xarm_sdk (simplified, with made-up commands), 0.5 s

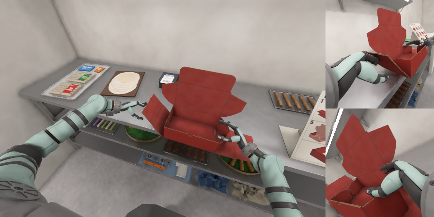R 517 -88 945, 2 99 -11, 99 -1 15, 67, tips 19 9 104, 18 89 104, -1 88 100. L 481 271 962, -4 -67 -74, -87 38 -31, 48, tips 17 -26 104, 18 -86 105, 4 -87 105. Base. Head 19 41. Camera 101 30 1441, 67 24 -70, 32 -95 -2
right.set_servo_cartesian([517.4, -88.1, 944.6, 126.7, -79.0, 142.4])
right.set_gripper_position(708)
right.move_thumb(18.7, 8.9, 104.1)
right.move_index(17.6, 88.8, 104.1)
right.move_middle(-0.6, 88.5, 99.7)
left.set_servo_cartesian([480.6, 270.7, 961.6, -157.2, -36.8, -127.9])
left.set_gripper_position(507)
left.move_thumb(17.2, -25.8, 104.5)
left.move_index(17.9, -86.4, 105.0)
left.move_middle(3.6, -86.6, 105.0)
base.move(0.0, 0.0, 0.0)
head.move(19.0, 41.2)

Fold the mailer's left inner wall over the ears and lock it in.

right.set_servo_cartesian([518.5, -88.2, 939.1, 126.0, -79.5, 143.2])
right.set_gripper_position(714)
right.move_thumb(11.9, 7.4, 103.9)
right.move_index(17.6, 88.7, 104.2)
right.move_middle(-3.7, 88.1, 100.3)
left.set_servo_cartesian([504.0, 229.0, 979.6, -152.5, -15.5, -158.3])
left.set_gripper_position(498)
left.move_thumb(17.1, -25.5, 104.5)
left.move_index(17.8, -85.3, 105.1)
left.move_middle(3.6, -86.4, 105.0)
base.move(0.1, -0.1, 0.0)
head.move(18.8, 41.3)
